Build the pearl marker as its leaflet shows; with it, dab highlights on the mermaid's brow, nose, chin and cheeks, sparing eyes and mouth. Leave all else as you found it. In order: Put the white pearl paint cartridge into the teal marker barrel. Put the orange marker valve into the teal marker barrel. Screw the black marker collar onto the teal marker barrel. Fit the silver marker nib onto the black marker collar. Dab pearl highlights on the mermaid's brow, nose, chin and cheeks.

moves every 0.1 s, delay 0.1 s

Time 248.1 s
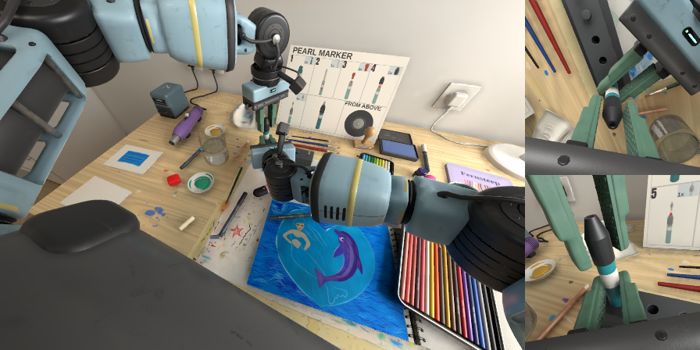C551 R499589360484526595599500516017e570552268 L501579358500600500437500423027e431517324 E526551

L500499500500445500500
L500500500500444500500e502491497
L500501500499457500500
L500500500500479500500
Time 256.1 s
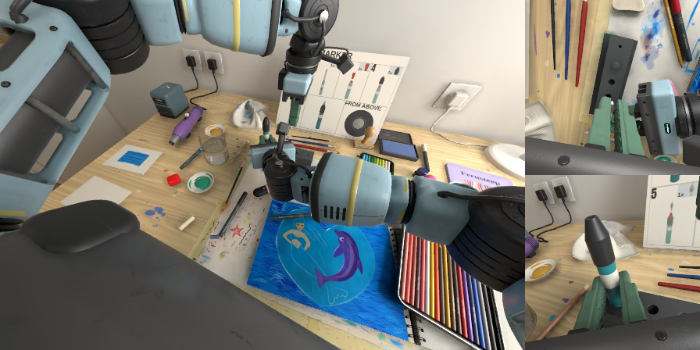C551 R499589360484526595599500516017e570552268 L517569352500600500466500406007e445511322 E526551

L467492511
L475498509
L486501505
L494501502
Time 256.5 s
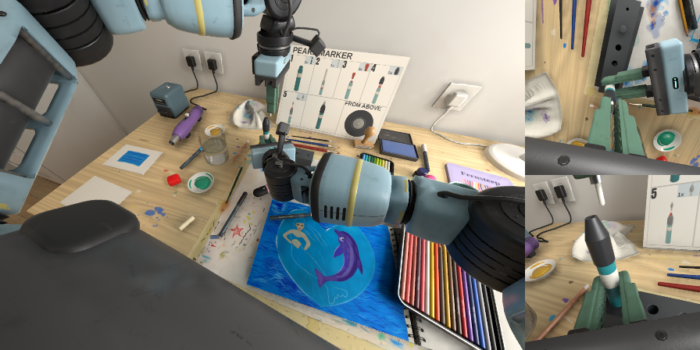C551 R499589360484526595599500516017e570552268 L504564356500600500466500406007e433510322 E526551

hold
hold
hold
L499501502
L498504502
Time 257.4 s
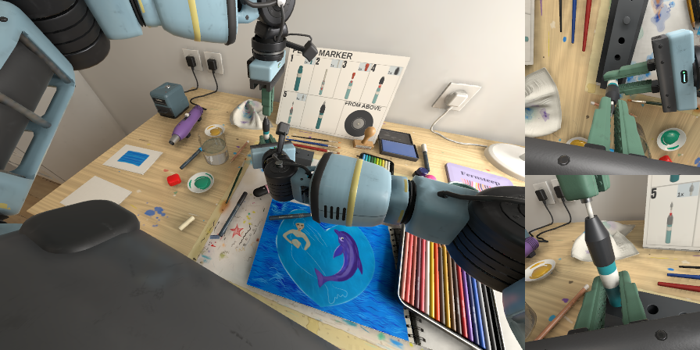C551 R499589360484526595599500516017e570552268 L502568357500600500466500406007e432511322 E526551

L500510500
L500513500
L499514500
hold
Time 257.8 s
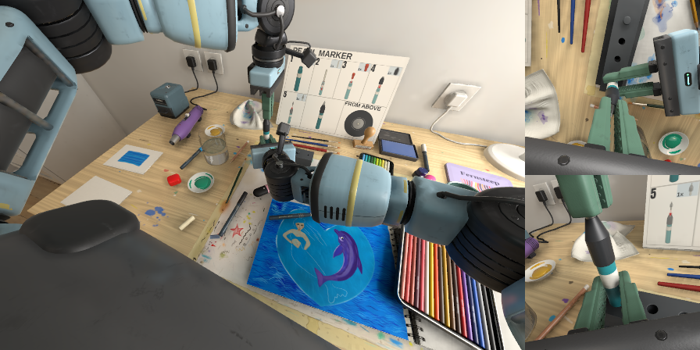C551 R499590360484526595599501516017e570553268 L502570358501600501466501406007e432512323 E526551

hold
hold
L499508501
L499504501
L500500500
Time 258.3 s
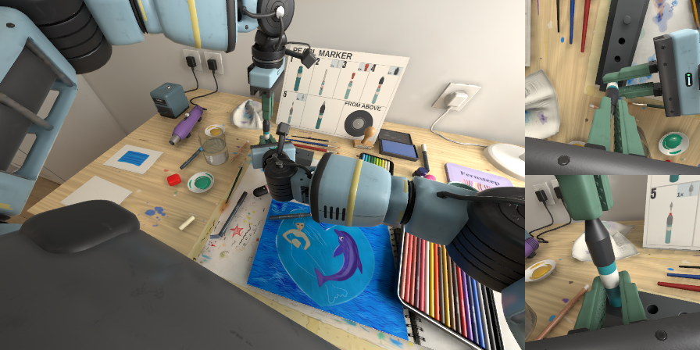C551 R499589360484526595599500516017e570552268 L502570357500600500466500406007e432512323 E526551

L500497500
L500496500
hold
hold
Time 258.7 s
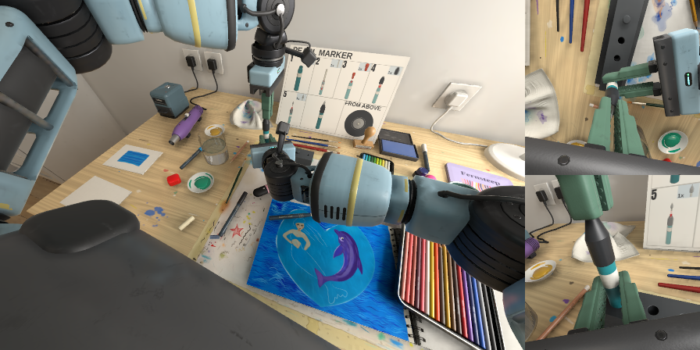C551 R499589360484526595599500516017e570552268 L502569357500600500466500406007e432512323 E526551

hold
L500498500500500500514
hold
L500499500
hold
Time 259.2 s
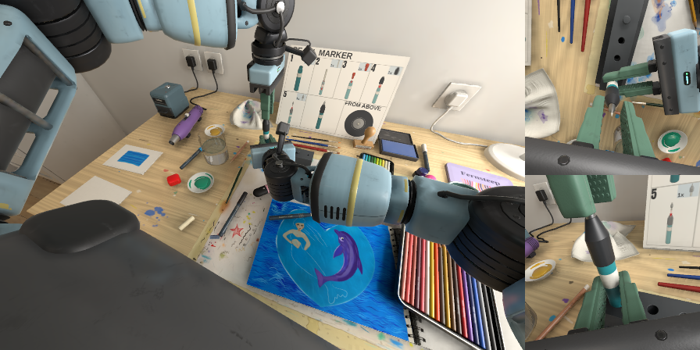C551 R499589360484526595599500516017e570552268 L502569357500600500466500406021e432512323 E526551

L509499498
L526494495
R500490500 L539491497
R500471500 L542492503
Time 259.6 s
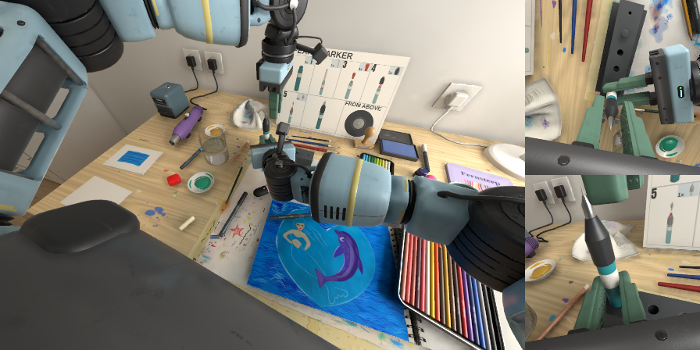C551 R499588360484526595599500516017e570551268 L512567356500600500466500406021e441512322 E526551

R500461495500498500500 L542494508
R500465487499494499500 L541494510
R500476478499490499500 L533495508
R501489470498485499500 L517497504
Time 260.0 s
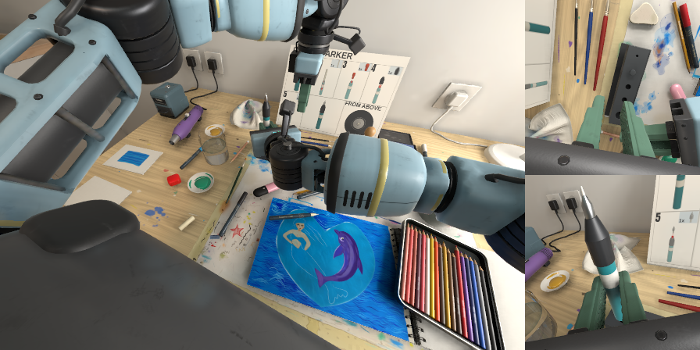C551 R499574354477527593597499524017e577541266 L529564359500600499465499406021e463515318 E526551

R500499464498482499500
R499502461498481499500 L499500501
R500503460498481499500
R501503460498480499500
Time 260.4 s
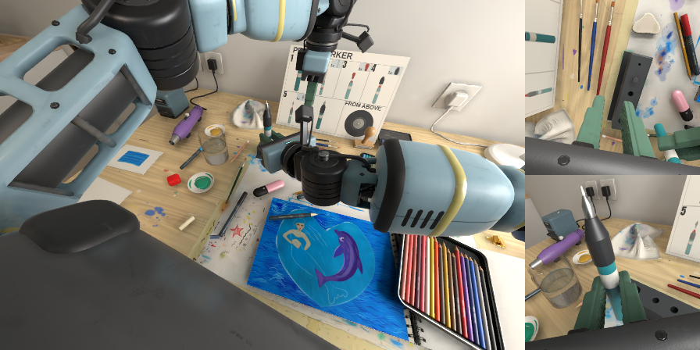C551 R499573340456529585589499546017e588538261 L529564359500600500466500406021e464515317 E526551

R500502460498480499500
R500502460498481498500
R501502460498481498500
R501502459498481499500
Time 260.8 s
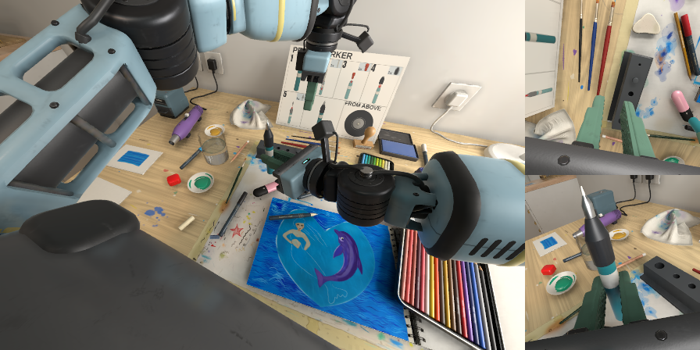C551 R499574320432533566569498572017e602533250 L529564359500600500466500406021e464515318 E526551

R502503459497481499500
R502502459498481498500
R501501467490488503500
R501501483474503514500
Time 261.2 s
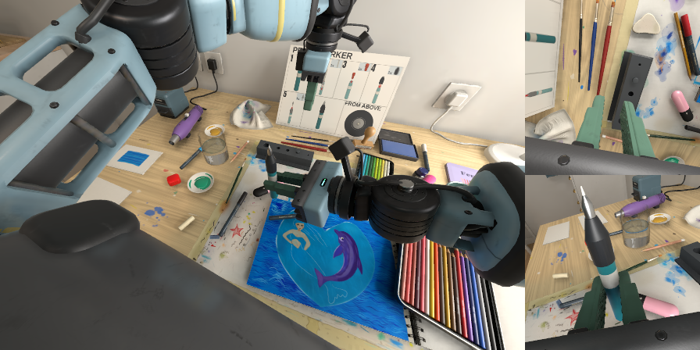C551 R500574303418536545550505587017e608528243 L529564359500600500466500406021e464515318 E526551

R500501496462514521500
R500501501458518522500
R500500501458519522500
R500500500458519522500
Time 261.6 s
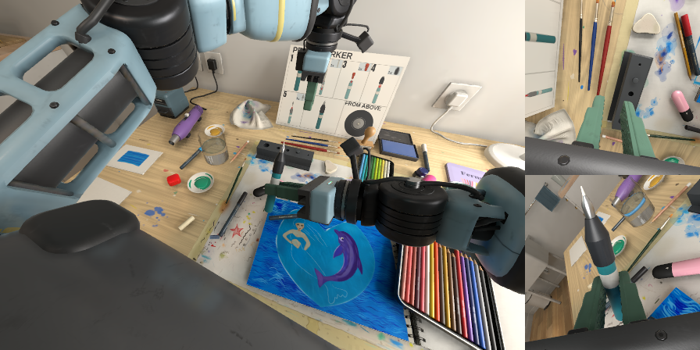C551 R500575302417536543555566551017e609529242 L529564359500600500466500406021e464515317 E526551

R500501500457519523500
R500500501457519523500
R500500500457519522500 L499504495501499502500
R500500500457519522500 L498513484502498505500
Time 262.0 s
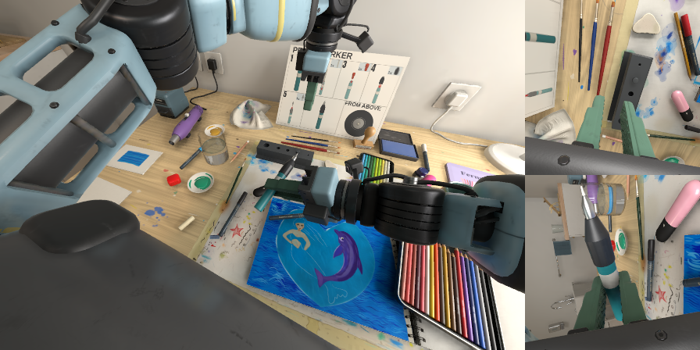C551 R500575302417536543536593492017e609532242 L529564359500600500466500406021e464515317 E526551

R500500500458519522500 L497520476503498507500e493492500
R500500500457519523500 L497522474503498508500e496492498
R500501499457518523500e504524496 L497521474503498508500e500496498
R500501500458519523500 L497522474503498508500e502498498
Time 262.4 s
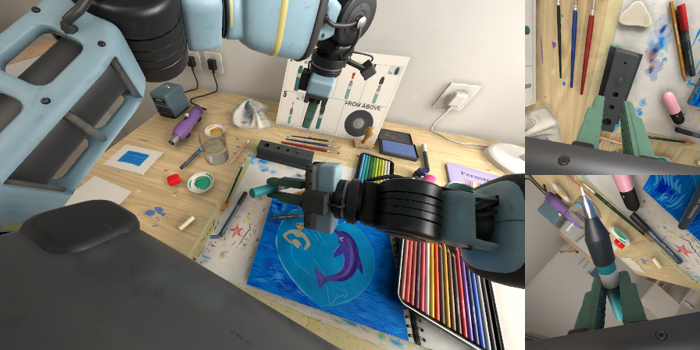C551 R500575302417536543495572430017e610536241 L528572349489599505469501405021e462513318 E526551

R500500500458519522500e503530495 L497522474503498508500e505500498
R500500500457519523500 L497521473503497508500
R500504500465515518500 L497521473503497508500
R500512500482507509500 L497521474503498508500
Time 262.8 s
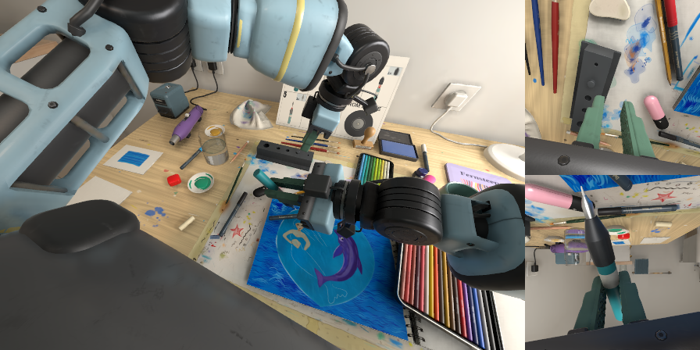C551 R500576302417536543456505410017e612552239 L526583337476597510472503404021e465513316 E526551

R500512500 L498517479502498507500
R500508499 L499508489
R500502500 L499502497500500501500
R500500500500501500500
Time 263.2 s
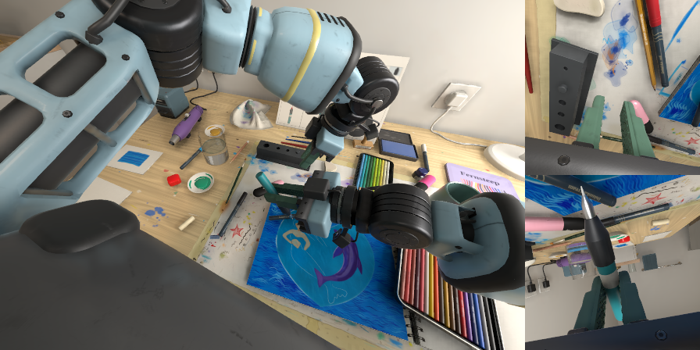C551 R500579302417536542455500411017e611555239 L526588331470595512474503404021e468514315 E526551

hold
R500500500
hold
R504501500
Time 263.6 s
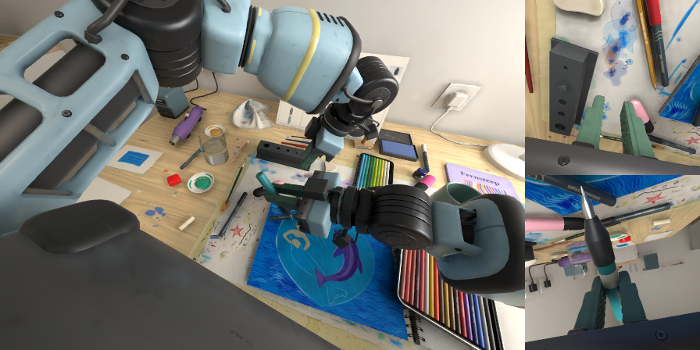C551 R500579302417536543454500411017e611555239 L526588331470595512474503404021e468514315 E526551

R512503501
R515506500e507489493
R509507498
R503506497
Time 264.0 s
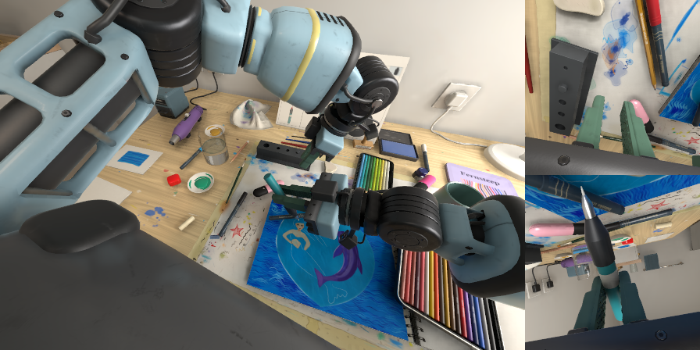C551 R505581302417536543454500411017e614552236 L526587331470595511474503404021e468514315 E526551

R500504497
R500503498
R500503499
hold
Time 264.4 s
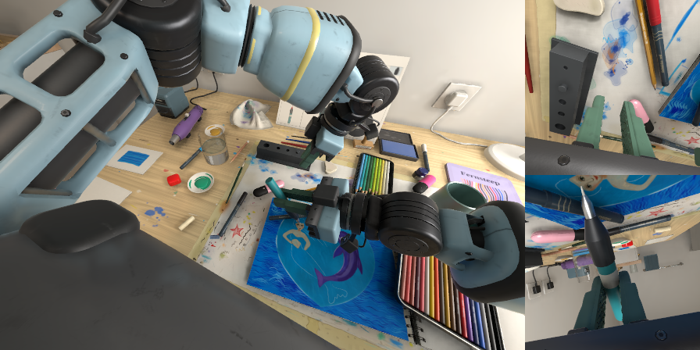C551 R505582301417536543454500411017e614553235 L526587331470595511474503404021e468513315 E526551

hold
R501501500
hold
R502501500
hold
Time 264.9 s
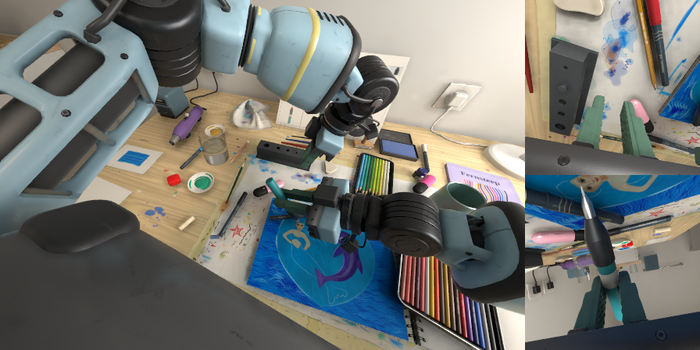C551 R505582301417536543454500411017e614553235 L526587331470595511474503404021e468513315 E526551

R501499501
R500497500
R495497498
R491499496
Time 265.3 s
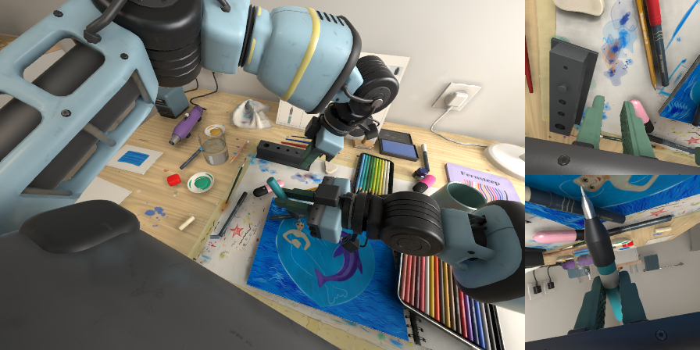C551 R505582301417536543454500411017e614553235 L526587331470595511474503404021e468513315 E526551

R493502497
R498504499
R501503499
hold
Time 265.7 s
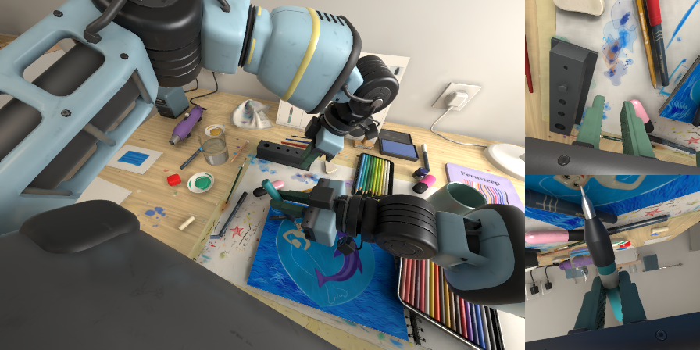C551 R503582300417536543454500411017e613555236 L526587331470595511474503404021e468513315 E526551

R501502498
R501501498
R501499499
R501497499e501492501
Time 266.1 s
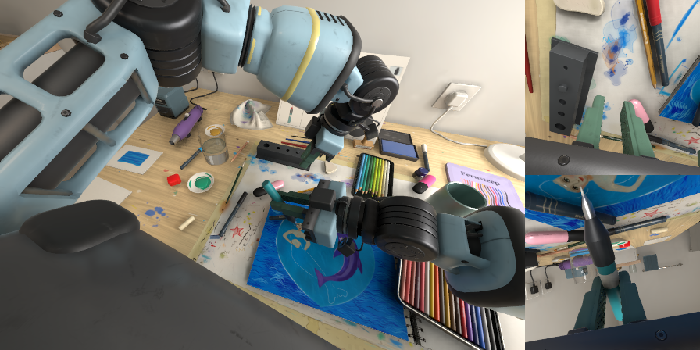C551 R503582299417536543454500411017e614556235 L526587331470595511474503404021e468514315 E526551

R502497499e502491500
R504499500e502494498
R503502500e501499498
R501504500e501501499
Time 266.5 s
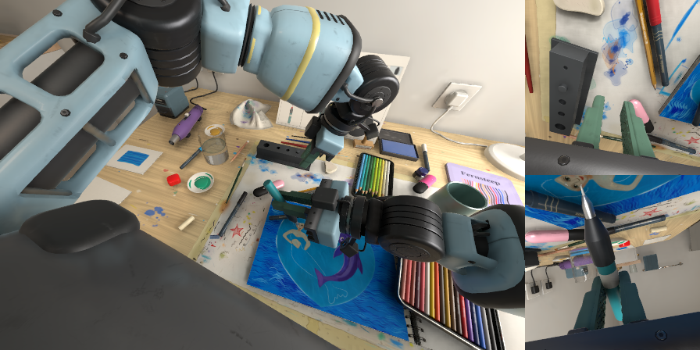C551 R504582299417536543454500411017e614553235 L526587331470595512474503404021e468513315 E526551

R500504501e501500500
Re500499501
R501501502
hold
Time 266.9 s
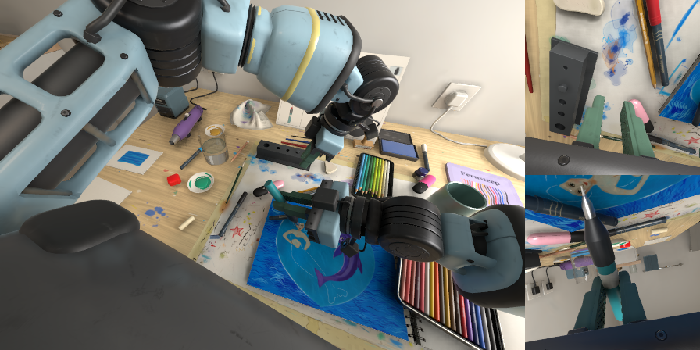C551 R504582299417536543454500411017e614552235 L526587331470595512474503404021e468513315 E526551

R501499502
R500497501
R501497499
R503499497
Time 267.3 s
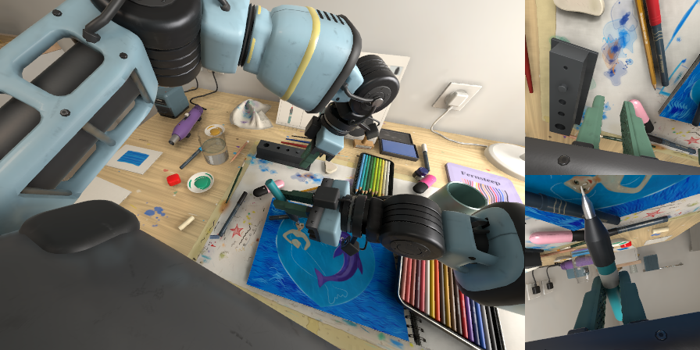C551 R504582300417536543454500411017e615552235 L526587331470595511474503404021e468513315 E526551

R503502497
R501504499
R501503500
hold
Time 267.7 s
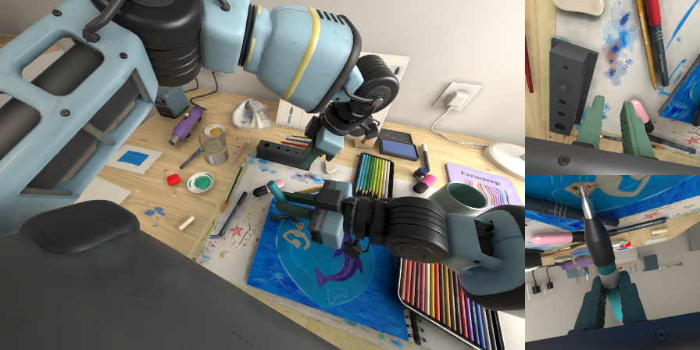C551 R505582299417536543454500411017e615552234 L526587331470595512474503404021e468513315 E526551

R502501500
R502501500
R502499500
R500497499
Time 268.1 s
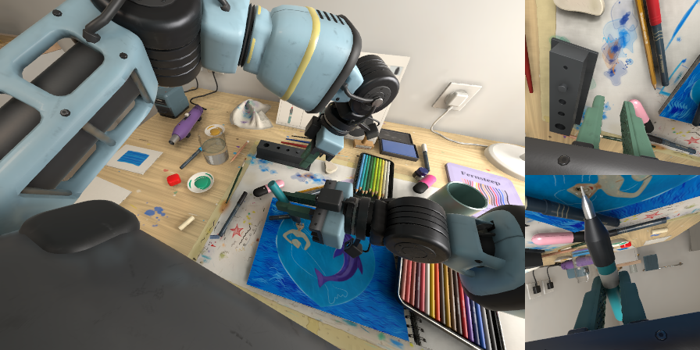C551 R506582299417536543454500411017e615551234 L526587331470595511474503404021e468513315 E526551

R495495497
R491495496
R493497498
hold
